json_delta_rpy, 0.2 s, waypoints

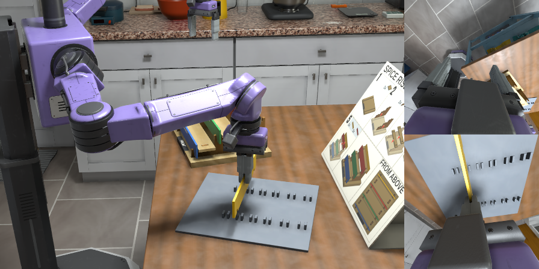R 386 -576 87, 1 0 -100, 79 -61 0, 4. L 584 192 241, 0 0 -100, 50 -87 0, 94. Base. Camera -86 -1545 689, 32 85 -41, 93 -36 -2

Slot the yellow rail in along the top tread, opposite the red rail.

{"right": {"position": {"x": 8.3, "y": 16.8, "z": 40.0}, "rotation": {"roll": 0.0, "pitch": 0.1, "yaw": 0.1}, "grip": 0.00}, "left": {"position": {"x": 0.0, "y": 0.3, "z": 0.0}}}
